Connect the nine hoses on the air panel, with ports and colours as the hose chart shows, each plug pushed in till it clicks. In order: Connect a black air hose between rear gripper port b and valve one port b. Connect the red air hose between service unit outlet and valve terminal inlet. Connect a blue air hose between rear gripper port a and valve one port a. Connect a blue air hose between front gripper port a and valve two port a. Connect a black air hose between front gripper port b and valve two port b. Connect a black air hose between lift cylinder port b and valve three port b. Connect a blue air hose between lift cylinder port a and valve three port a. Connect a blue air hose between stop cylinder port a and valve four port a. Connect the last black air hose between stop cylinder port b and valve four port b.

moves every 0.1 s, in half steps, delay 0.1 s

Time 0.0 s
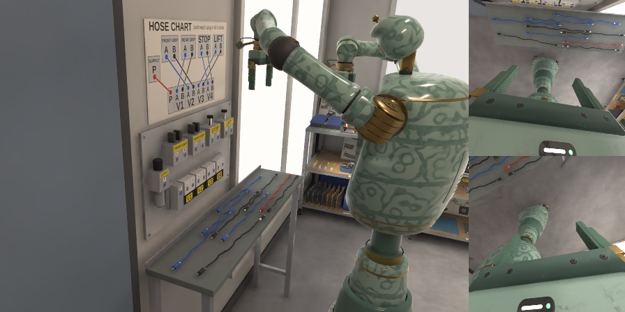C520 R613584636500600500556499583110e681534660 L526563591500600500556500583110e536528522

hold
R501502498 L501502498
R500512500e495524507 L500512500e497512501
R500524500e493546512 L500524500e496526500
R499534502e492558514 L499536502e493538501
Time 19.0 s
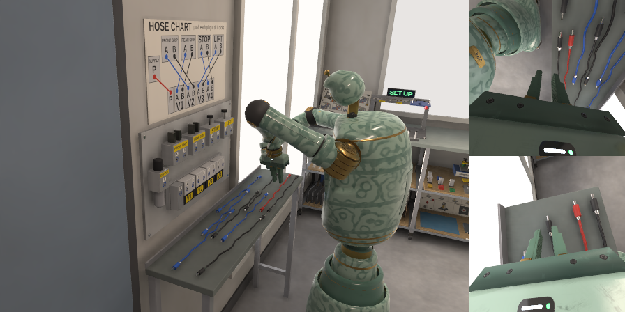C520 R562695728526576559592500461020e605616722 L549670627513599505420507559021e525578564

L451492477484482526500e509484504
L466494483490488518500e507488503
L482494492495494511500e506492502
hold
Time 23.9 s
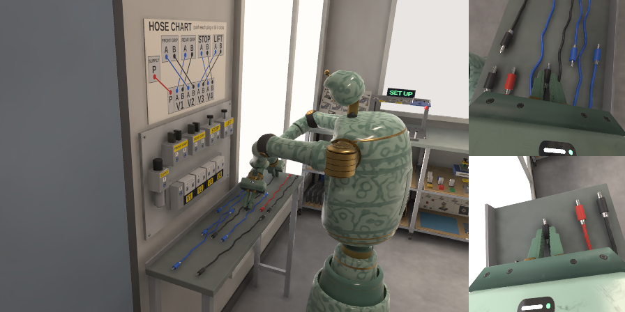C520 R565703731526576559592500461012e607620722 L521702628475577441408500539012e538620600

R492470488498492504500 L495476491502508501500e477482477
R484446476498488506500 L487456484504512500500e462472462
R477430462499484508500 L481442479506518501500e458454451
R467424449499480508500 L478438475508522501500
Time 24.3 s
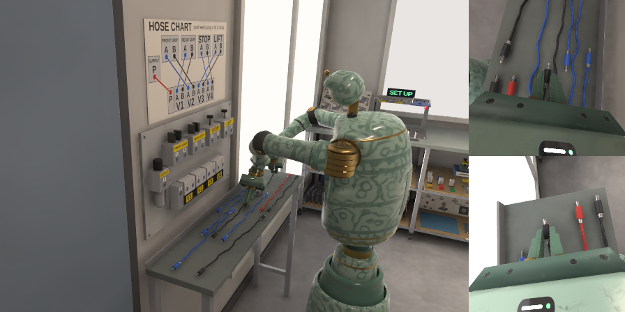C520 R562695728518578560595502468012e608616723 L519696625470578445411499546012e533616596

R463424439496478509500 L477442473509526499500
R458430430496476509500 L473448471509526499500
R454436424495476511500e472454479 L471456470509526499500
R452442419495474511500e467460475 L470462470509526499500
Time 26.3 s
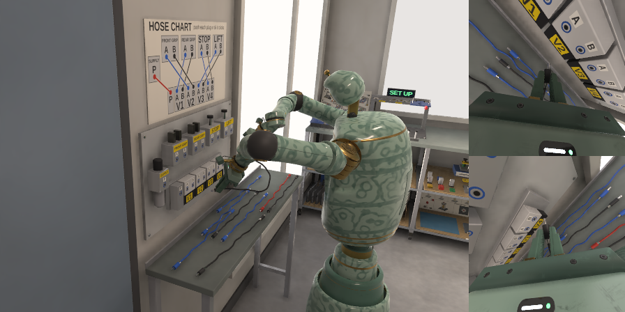C520 R511642633439577522573543553012e576591688 L489664590449582526493465594012e523592511

R452458403494472515500 L481484463511526505500e542550418
R452458403494472515500 L480482465512526507500e544544428
R451458407492474514500 L479484467512526507500
R448458412494474515500e488492447 L478484469512524507500
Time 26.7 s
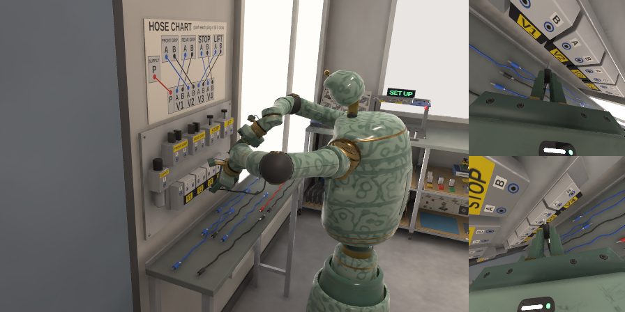C520 R499632610429570504555553565012e569593673 L484660581453576545516457589012e535604490

R445460420494474515500 L479486473512522507500
R450466433494478513500 L481488479510520507500
R455472448495482511500 L481492483508516508500
R464478463496486509500 L483492488506512507500
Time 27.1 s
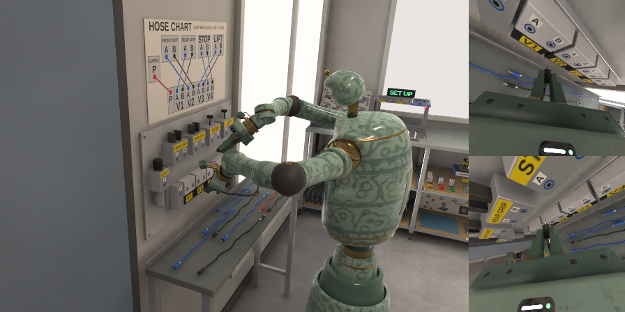C520 R489625596424564491541558570012e568593664 L480658577457570557530452582012e540607485

R472482475497490507500 L488494493505508504500
R479488482498494506500 L491494496503506503500
R487492490498496504500 L494496498504504502500
R495496496
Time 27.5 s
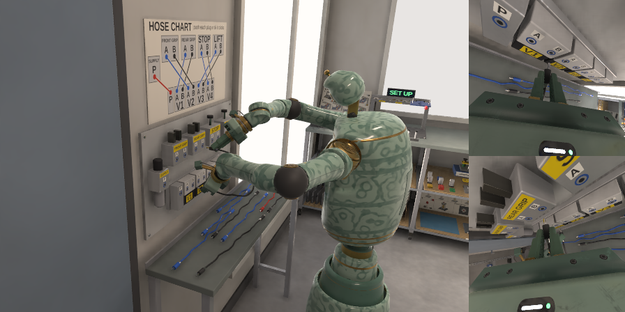C520 R483622590422561484533561572012e566595658 L477657575458566562536450579012e542609483

hold
hold
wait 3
R499496506 L496492498499500502500
R499494513 L492486494
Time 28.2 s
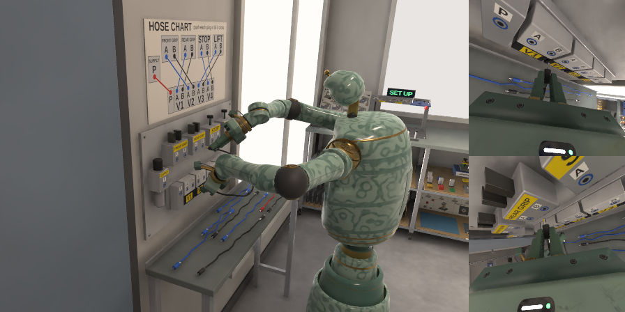C520 R483622590422560484533561572012e566595658 L477657575458566562536449578012e542609483

R496496514 L491488496
R495498511 L492490499
R492498508 L490494502
R491498505 L489498504
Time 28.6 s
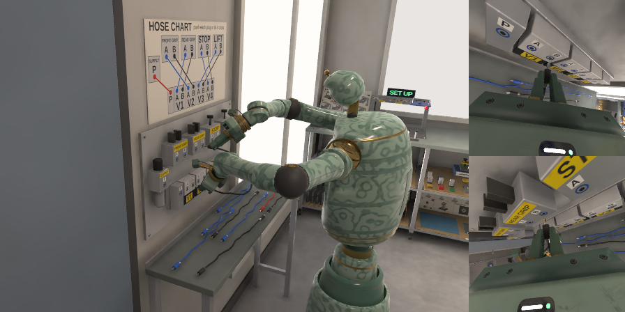C520 R482621593422560484533561572012e567595660 L475654574458566562537450578012e541608483

R489498506 L489500506
R486498507 L488498508
R487498505 L486498507
R486498507 L486500507
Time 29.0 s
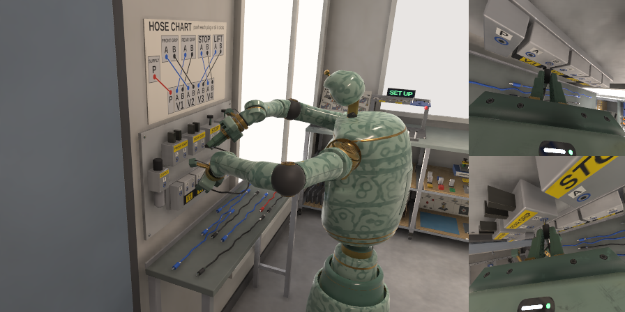C520 R479621594422561484533561572012e566596659 L472654576458566562537450579012e539607486

R489498506499502502500 L489500506502500501500
hold
hold
hold
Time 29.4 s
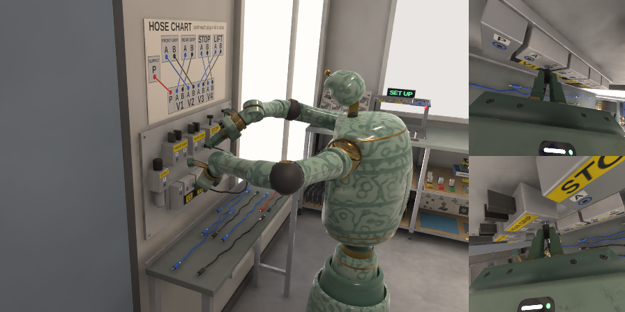C520 R478621594422561484533562571012e566596659 L471654576458566562537450578012e538607486

hold
R489500506501502503500 L491500505500498504500
R483500508502504505500 L486500507502498505500
R483500510500500500500 L482500507500502500500
R481498509497494497500 L482500507498504495500
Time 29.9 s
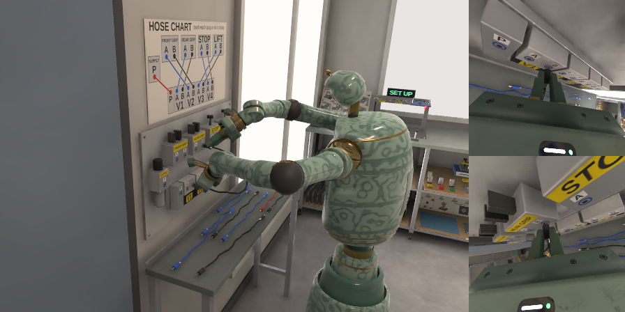C520 R478621594422560485533561572012e566596658 L471654576456565562537450578012e538607487

R477498512498498499500 L478500510
R473500512500502504500 L475502513502498505500
R468502514501504507500 L472502514
R462502517 L470502513
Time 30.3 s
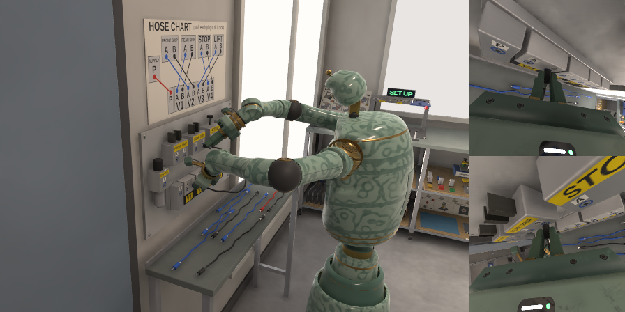C520 R478621595424563483534561571012e566597658 L469654577459567562537450578012e536606488

hold
hold
hold
R483500508 L484500506
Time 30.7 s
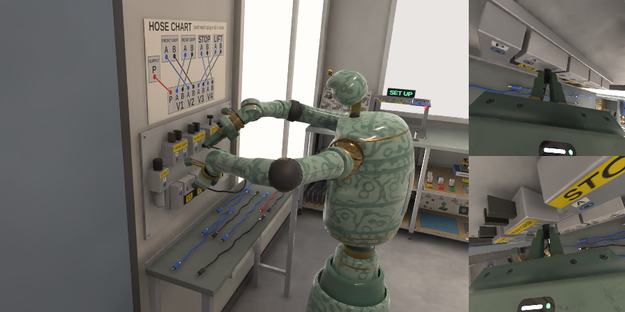C520 R477621595424562483534561571012e566597657 L469654577460567562537450578012e536606489

R495498502 L496498500
R502498501 L503498499
R504498500 L505498498
R504498500
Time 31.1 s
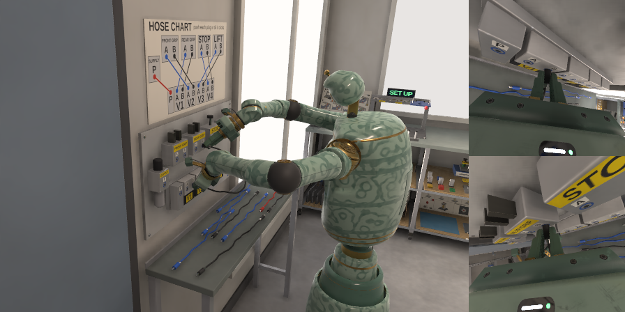C520 R477621595422561483533562571012e566596659 L469654577458566562537450578012e537607487

hold
L505498498
hold
R504498500500500500512 L505498498500500500512
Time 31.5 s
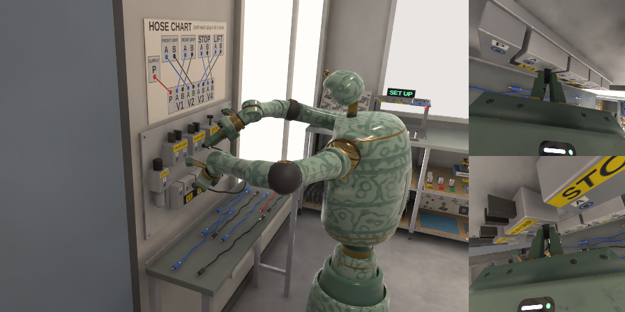C520 R477621595422560484533562571012e566596659 L469654577458566563538450578012e538607487

hold
R503498499 L505498498
L500498500
hold
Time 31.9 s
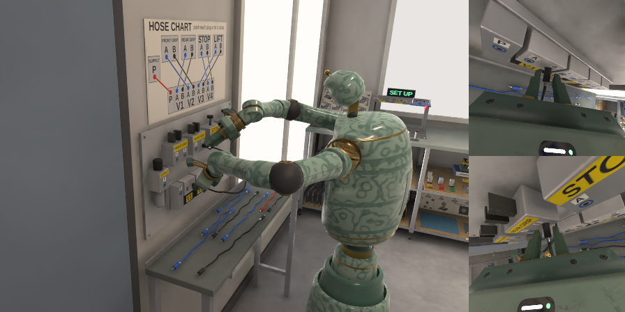C520 R477621595422560484533562571024e566596658 L470654576458566563538450578024e538607486

hold
R502498501
hold
hold
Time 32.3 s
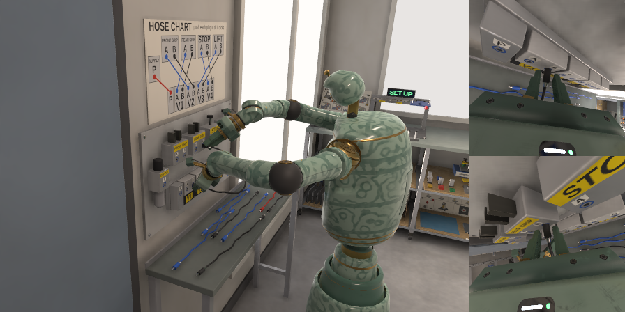C520 R477621595422560484533562571024e566596658 L470654576458566563538450578024e538607487

R510494502 L507494494
R523490508 L513490484500498500500
R536490522503504499500 L521492466499496497500
R545498537504510495500 L527504448499492493500
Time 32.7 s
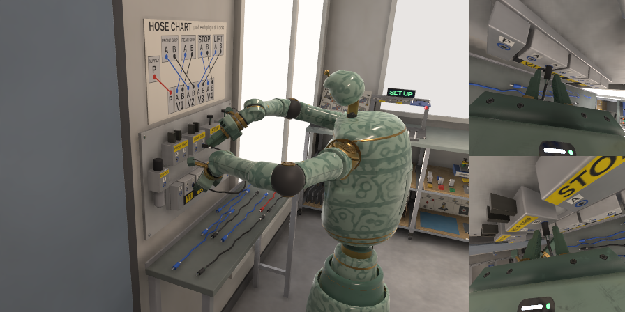C520 R481620597422561485534561571024e567594663 L472653572457566562536450579024e541608483

R548516555504516491500e512488549 L529532436498488490500
R548532571503520488500 L533556434497486488500
R550542580504524486500 L539574439496482485500
R553546584506526485500 L544582447494480484500
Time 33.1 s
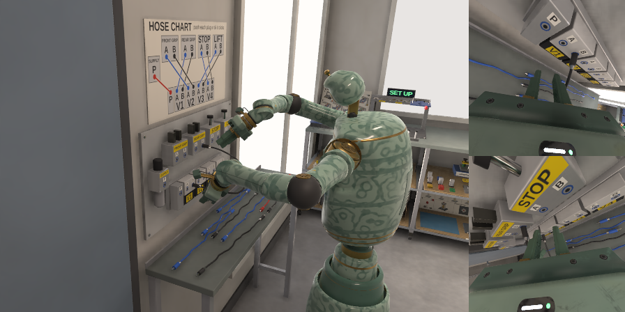C520 R492625611425566497548557567024e570591674 L479664559457571556522449583024e552615476

R554550586506526485500 L550584459494480484500
R556550587506526485497 L556582470492482483497
R556550587506528485500 L564578484492482483500
R556550587506528485500e521504542 L567570496492480483500
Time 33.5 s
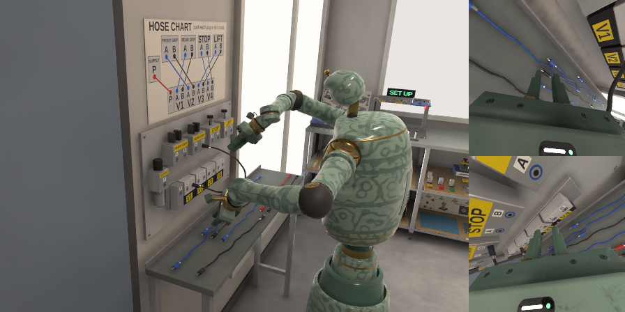C520 R502634627432572511563550560021e574590683 L489680552459578547507451587021e557617473

R559552586506528485500 L566560509490480483500e484498506
R559552586506528485500 L561546524490482483500
R561550585506528485500 L558532542489482484500
R561550585504528485500 L554524556489480484500
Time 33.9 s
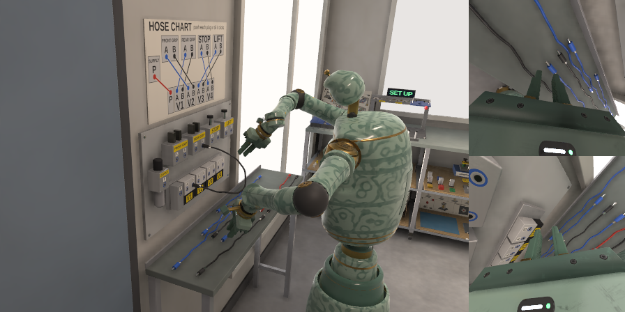C520 R515645645443577527578541547021e579590692 L503692555463586536488458590021e554617475

R560550584506528487500 L548514571487478486500
R560550583506526487500 L544506580484476487500
R562548583506526487500e526520540 L545502589482474490500
R563548581506528487500e528520540 L541498592481474494500
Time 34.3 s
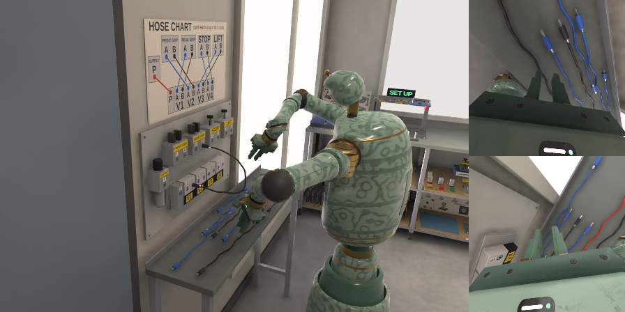C520 R528656663456581540589532532021e585591701 L513695571467592520469470590021e534615491

R563550581506528487500 L539498591481474498500
R563548581506528487500 L536498587480472500500
R564546580506526487500 L534498582480472502500
R563544577506526487500 L530496578478472506500
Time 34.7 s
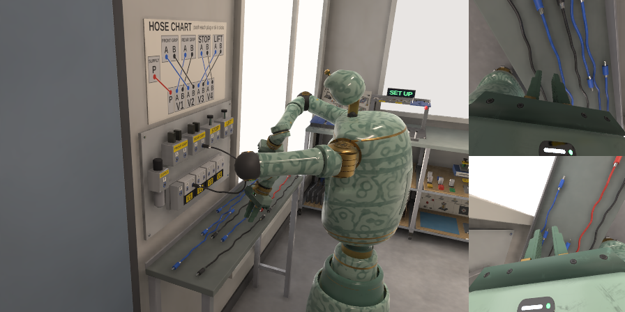C520 R541667681473582550596523514021e591595710 L521695590466594499450483585021e515614526

R563546575506526487500 L527496575480472507500
R563544575506526487500 L526496572480470507500
R564544573505526489500 L526496570481470505500
R565544576505526489500 L527494568481470505500
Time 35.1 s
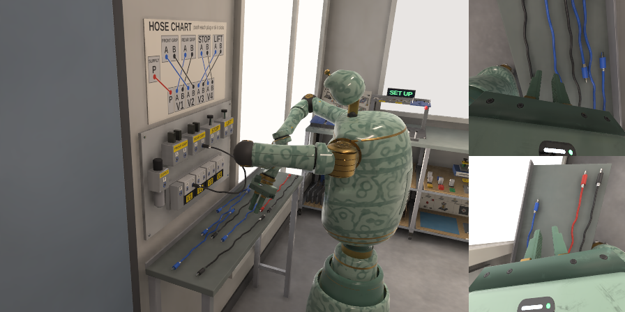C520 R555677697491582556599514496021e599599717 L527694606465590476433493573021e514615558

R565544576505526489500e542528529 L529494565482470507500
R566544574506526487500e541530526 L530496563483472508500
R563542571507526490500 L529500558483472508500
R561538565507524490500 L528502551484474506500
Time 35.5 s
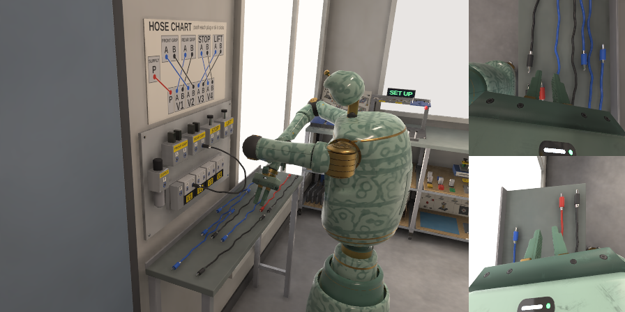C520 R569687714510580559597505477021e608605723 L533693620468584456418499557021e523617582

R552532555504520491500 L526504542487478505500
R542526544503516493500 L520504535491482507500
R529518530504512495500 L514502523494488504500
R519510517 L510502513497492501500
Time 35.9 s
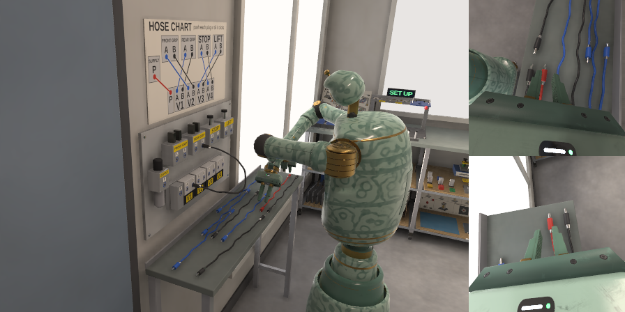C520 R581694726524577560593500463021e616609727 L538694630473577442409500542021e536620599

R508502506500502500500 L504500506
hold
hold
hold
R500498500
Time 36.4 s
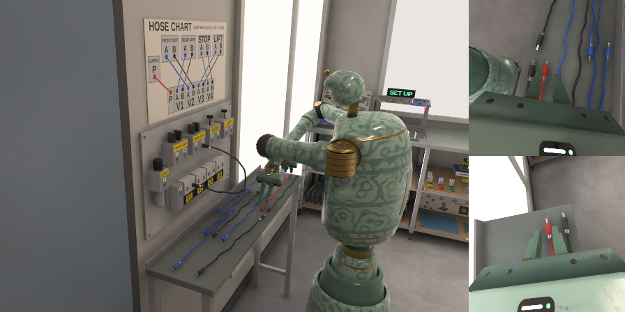C520 R582695727524577559592500462021e617610727 L539694631474577442409500541021e537620600

hold
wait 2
R504508506500502500500 L498508490497498501500
R507516509 L496518483
R508518512501504498500 L497518481
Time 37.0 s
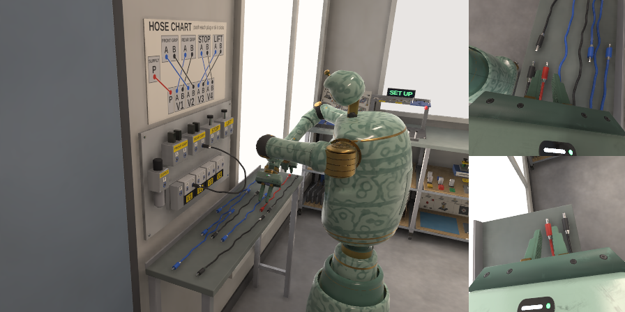C520 R582696728525577559592500461021e617610727 L538696629474576441408500540021e537621600

R507514509 L496516485
R503516503 L498516490500498500500
R502518501 L500518496
R500518500 L500518500
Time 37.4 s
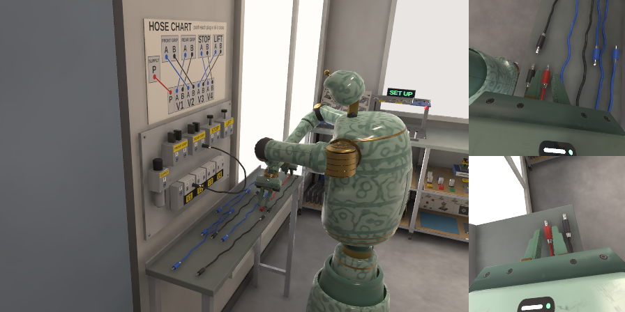C520 R583700729526576559592500460021e617612727 L538700627475576440408500539021e536623598

R500516500 L500516500
R501510498 L500510500
hold
hold
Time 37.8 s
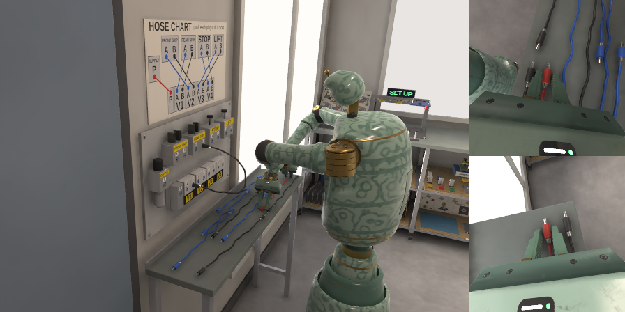C520 R583703729526576559592500460021e616615727 L538702627475576440408500539021e537626598

R500498500500500500479 L500500500502500501479
hold
L500500500
hold
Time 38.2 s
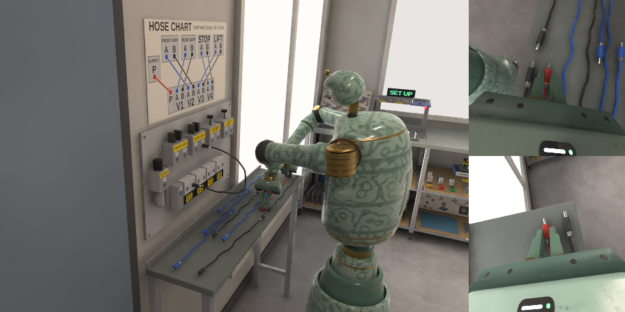C520 R583703729526576559592500460012e616615727 L538702627475576441408500539012e536626598

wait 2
R499490497 L501490498500502500500
R497476497500498500500 L501476498500504500500
R495454491498494499500 L501456498500508500500e488472493
R493436486496490498500 L503442499500514500500
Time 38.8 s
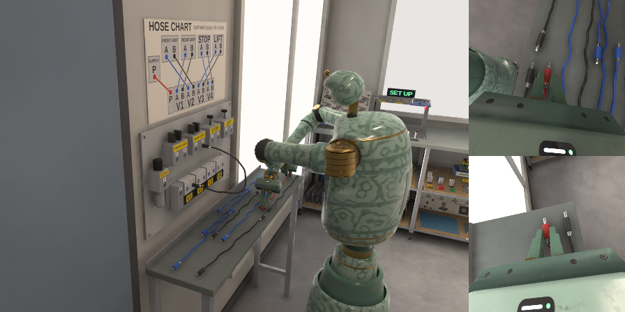C520 R583700729526576559592500461012e616613727 L538700627474576441409500541012e536624598

R488426482494484498500 L506434501500520500500
R487424479493480497500 L509432504498528499500
R492430479492474499500 L510440507498532499500
R500440480494472499500 L511446509500534500500
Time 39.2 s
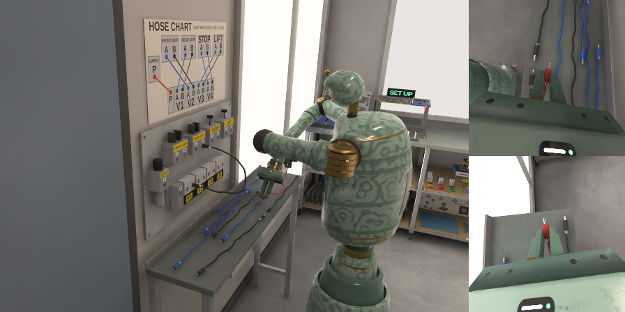C520 R579683725518579558597497474012e622601728 L539685628463577447418500557012e534610597

R515460491502472501500 L511458509500530500500
R523476501507476503500 L510468507500524500500
R525490508508482506500 L507480505498514499500
R521498507509490504500 L503488503500508500500
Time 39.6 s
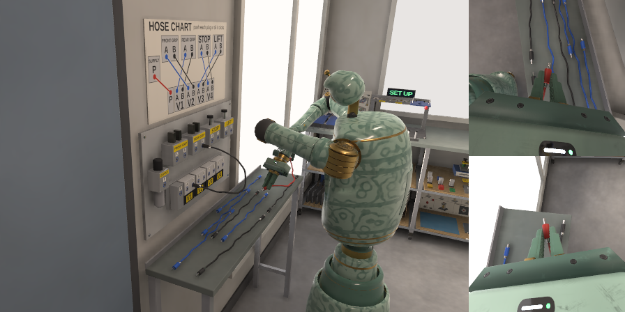C520 R583676724505579562600499493012e631598729 L541677629453577456431500573012e535603597

R512502503506496502500
hold
hold
hold
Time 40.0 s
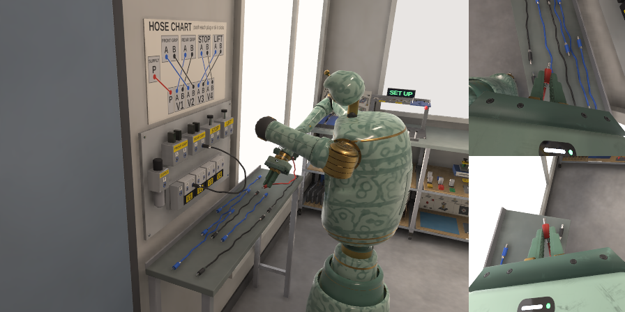C520 R585676724502577564600501497012e632598729 L541676630452577457433500574012e535602597

hold
B500503500
B498511500
B496522500
L501498494500500500500 B495534501
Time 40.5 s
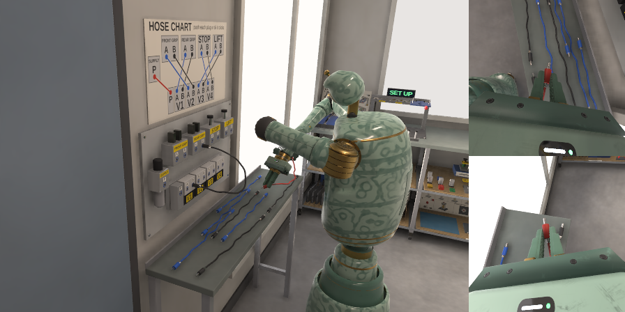C520 R584676723502577564600501497012e632598727 L541676628452577457433500574012e535602595

B494544501
B492550500
R501498498 B491554500
B491556501
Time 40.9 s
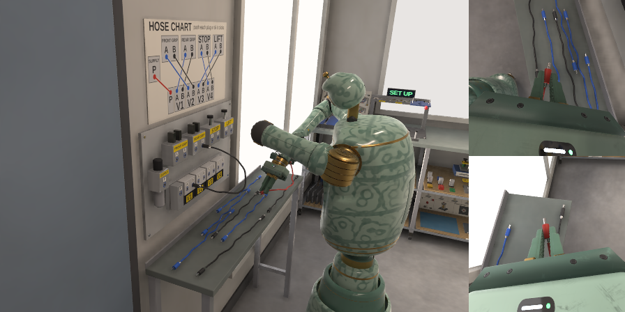C520 R579676705502577564600500497012e626598710 L535676610453577457433500574012e530602578

B492554501
B493550501
L500500500 B494542500
B495532500
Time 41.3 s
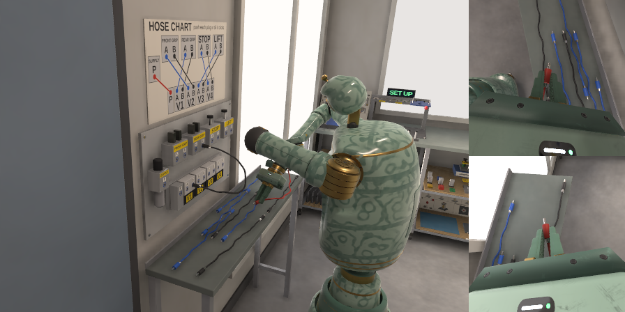C520 R572676682502577564600500497012e620598687 L529676587453577457433500574012e523602555

B496521500
hold
hold
hold
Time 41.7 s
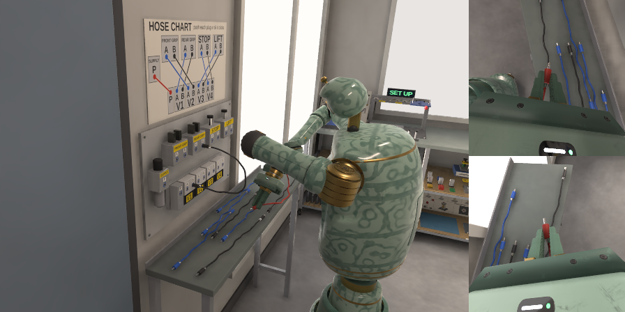C520 R569676673502577564600500497012e617598678 L526676578453577457433500574012e520602545

hold
hold
hold
hold
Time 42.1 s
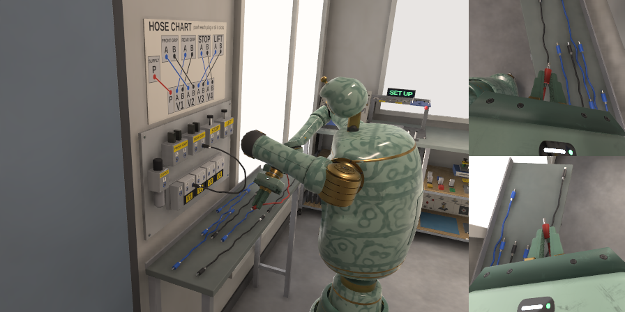C520 R569676673502577564600501497012e617598678 L526676578453577457433500574012e520602545

R490500487497498501500 L502492490500502500500
R477500468497494501500 L501484477501506498500
R461502444496490500500 L501474461502510496500
R445502424492486503500 L502468449500514496500
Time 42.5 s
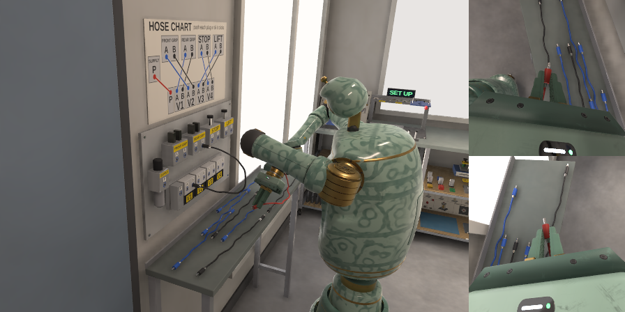C520 R567676670500577563600501499012e614597677 L526674576452577458434500575012e519600544

R440502411491482505500 L502462440500516496500
R443500404491482505500 L501458437501516494500
R446498398491480507500 L496458437501516494500
R449498395491480507500 L491458440501516494500
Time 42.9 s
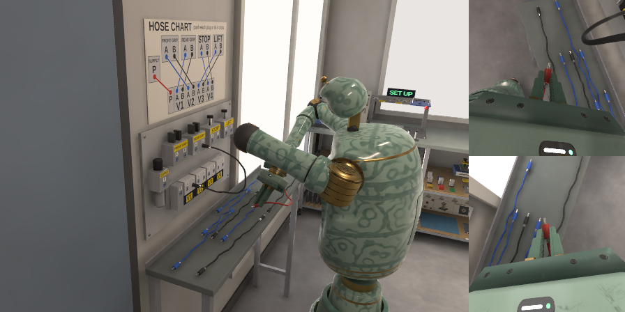C520 R555677652491580559599504510012e596597672 L527667564450579465444501583012e513592533

R456496394490480509500 L484460445501516494500e480470430
R460494391490478509500 L479460452501516494500e480472424
R462494390492478509500 L472462458502518496500
R465492389492478509500 L466464463502518496500
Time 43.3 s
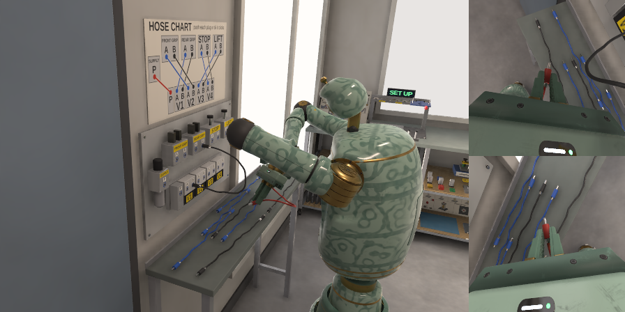C520 R545676629477583551596511525012e579598662 L523658552450582472455503589012e508585517

R468492388492478509500e438496432 L457466468502516494500
R467490390492478509500e444490428 L450466474504516495500
R468490388492478509500e449488426 L447470477507518499500
R469490389492480509500e454488424 L443472480507520499500
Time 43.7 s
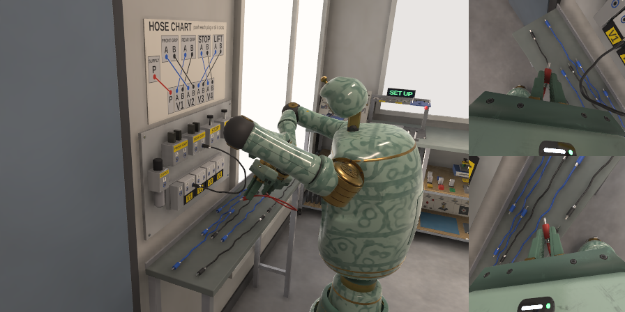C520 R537674605464584542590519539012e565597647 L514651545450585481467502594012e506579498

R469488389492480509500e461492424 L438470482509520499500
R468486388491480511500e467496425 L435470483509520499500
R465484389491478511500e475484422 L436472481510520502500
R462480392492478509500 L434472480512520503500
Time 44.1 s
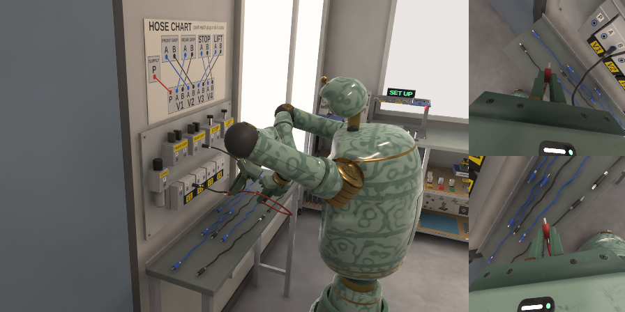C520 R530672581453583530582528551012e556596629 L501645541449586494482496598012e508580478

R455476396492478509500 L434472476513522501500
R447470401491478511500 L435474474513524501500
R436464411491478511500 L439476476514524504500
R427460423493478512500 L440478477514524504500
